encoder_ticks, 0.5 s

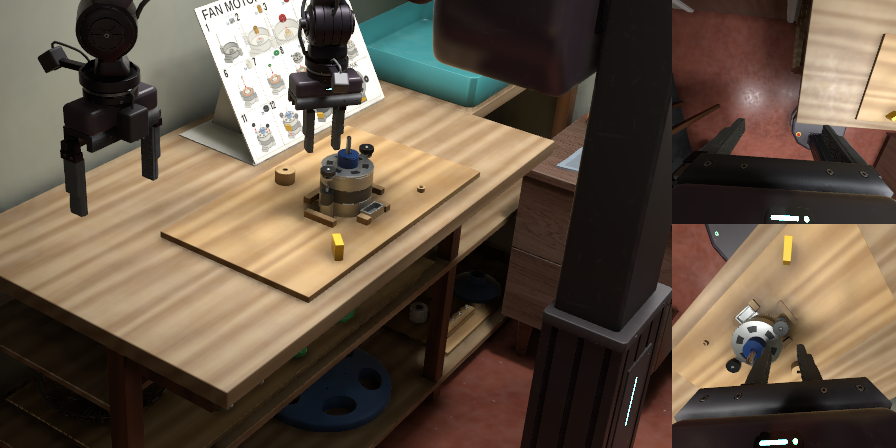R joints 67 35 -98 84 -67 -16 -7, 463 -161 138, 0 0 -100, 58 81 0, 36. L joints -38 127 8 115 -46 12 136, 401 369 294, 0 0 -100, 0 -100 0, 110. Torso joints 894. Base. Camera -478 1218 953, 47 -72 -50, -82 -57 6
2814,2441,934,3008,1285,1861,1972,36,1618,3497,2135,3361,1525,2184,3592,110,894,0,0,2048

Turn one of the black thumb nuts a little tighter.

2853,2420,833,3048,1341,1876,1590,36,1617,3497,2135,3360,1525,2184,3592,110,894,0,0,2048
